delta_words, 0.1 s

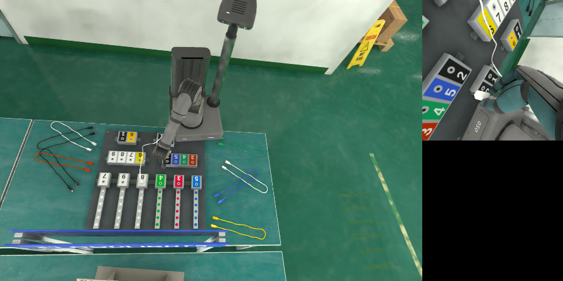R -54 1220 574, 58 74 34, -78 38 49, 2, tips 14 29 104, 13 50 105, 6 37 53. Base. Camera 1366, 13 88 46, 99 -15 0

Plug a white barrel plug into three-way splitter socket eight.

R left 33 away 16 tipaway 6 cw 8 tipleft 5 close 2t501508498i501493498m500500500 B500500500
